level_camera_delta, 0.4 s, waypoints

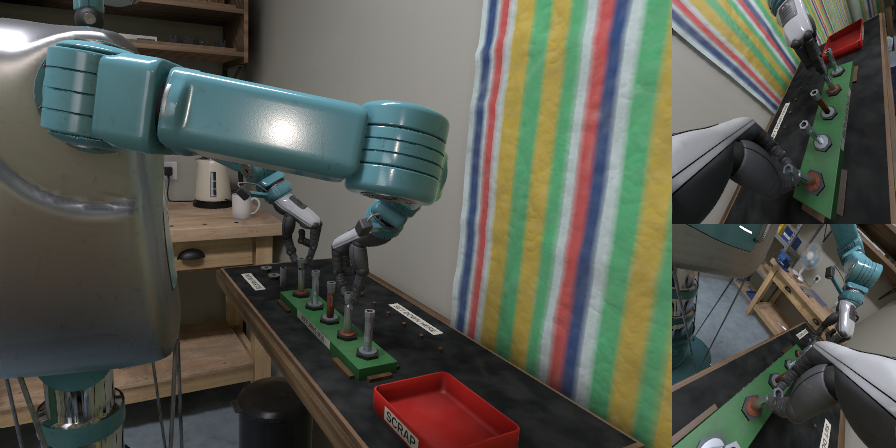R 35 303 847, 0 100 0, -62 0 78, 4, tips 15 33 124, 16 59 126, 6 45 63. L -62 305 1050, -1 100 0, -97 -1 22, 4, tips 15 -33 124, 16 -59 126, 7 -44 63. Base. Camera 422, 1 21 98, 100 -4 0

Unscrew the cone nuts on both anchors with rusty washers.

R499500500500408499496t500511497i502488496m500500500 L501500502500407500496t502489497i501511496m500500500 B500500500
